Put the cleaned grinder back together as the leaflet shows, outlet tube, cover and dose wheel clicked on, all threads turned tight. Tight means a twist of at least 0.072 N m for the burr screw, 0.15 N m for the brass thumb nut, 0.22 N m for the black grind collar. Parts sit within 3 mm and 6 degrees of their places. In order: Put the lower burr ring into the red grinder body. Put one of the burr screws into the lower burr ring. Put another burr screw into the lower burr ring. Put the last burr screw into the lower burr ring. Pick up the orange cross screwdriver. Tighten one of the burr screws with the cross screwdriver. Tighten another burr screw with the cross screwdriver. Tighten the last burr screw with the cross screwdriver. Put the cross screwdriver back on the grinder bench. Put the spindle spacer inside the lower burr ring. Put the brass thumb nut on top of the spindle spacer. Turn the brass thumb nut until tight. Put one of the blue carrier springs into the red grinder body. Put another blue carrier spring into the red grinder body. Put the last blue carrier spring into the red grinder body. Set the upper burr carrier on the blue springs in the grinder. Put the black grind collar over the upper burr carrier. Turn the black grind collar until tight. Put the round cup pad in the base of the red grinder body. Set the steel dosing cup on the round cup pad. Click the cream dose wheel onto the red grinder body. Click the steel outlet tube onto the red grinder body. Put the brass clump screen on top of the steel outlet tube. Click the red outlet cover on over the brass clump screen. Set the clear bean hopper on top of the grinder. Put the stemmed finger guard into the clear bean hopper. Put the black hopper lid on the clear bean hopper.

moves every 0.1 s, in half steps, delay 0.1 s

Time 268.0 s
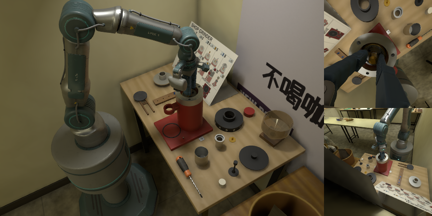C547 R508690447499600497457496410027e422591433

hold
hold
R498498501
hold
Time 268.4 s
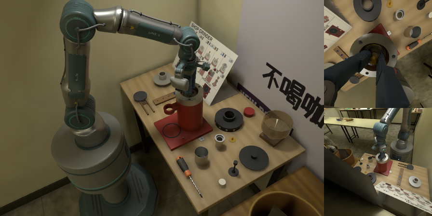C547 R508690448498600497458496409020e422591433

hold
R493498503502548499500
R490498507502598499500
R489498509500626500500
R491498511500626500500
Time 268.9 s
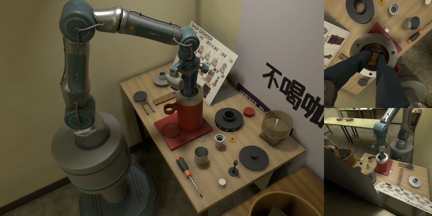C547 R507690448498600497432497427020e421591433

R494498513500626500500
R495498513500626500500
R498498512502626500500
R501498512502628500500
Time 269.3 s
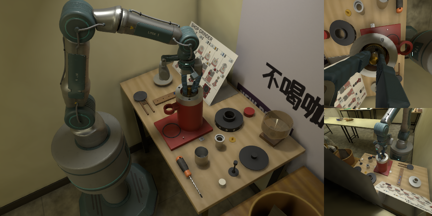C547 R506690450497600500401497516020e422591433

R503498512502628499500
R506498511500628500500
R507498508500626500500
R508498506501626498500
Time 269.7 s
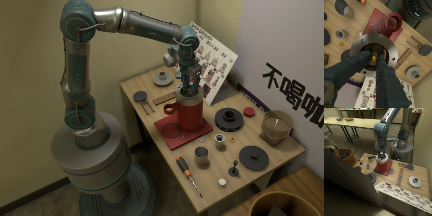C547 R507690452498600502441497580020e422591434

R510498502501626498500
R510498500500628498500
R510498498500628500500
R509498496500628498500
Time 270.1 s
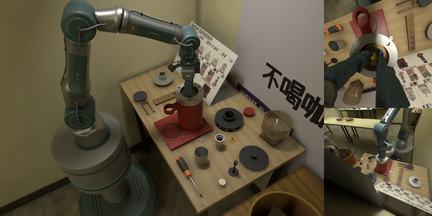C547 R510690453501600503535497594020e423591434

R507498492499628498500
R505498491499626498500
R503498490500626500500
R501498489500626500500
